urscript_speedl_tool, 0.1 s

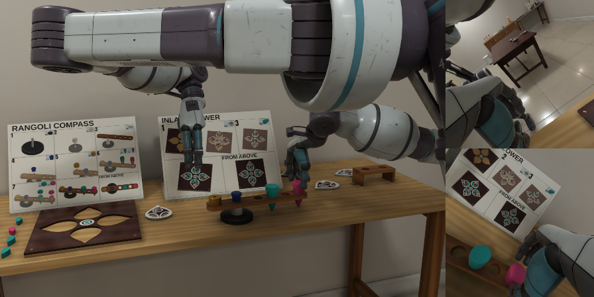R 228 414 1219, 1 100 3, -21 -3 98, 50, tips 21 23 153, 34 93 154, 9 93 154. L -92 305 1086, 1 100 0, -21 1 98, 40, tips 21 -28 153, 33 -88 154, 9 -88 154. Base. Camera 514, -1 25 97, 100 2 0

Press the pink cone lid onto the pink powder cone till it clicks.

speedl(in_tool([-0.039, 0.004, -0.190, 0.00, 0.00, 0.00]), a=5) # right
rq_move(127) # right
set_thumb([0.000, 0.000, 0.000]) # right
set_index([0.000, 0.010, -0.004]) # right
set_middle([0.000, 0.011, -0.004]) # right
speedl(in_tool([-0.001, 0.000, 0.003, 0.00, 0.00, 0.00]), a=5) # left
rq_move(170) # left
set_thumb([0.000, 0.000, 0.000]) # left
set_index([0.000, 0.000, 0.000]) # left
set_middle([0.000, 0.000, 0.000]) # left
set_base([0.000, 0.000, 0.00])
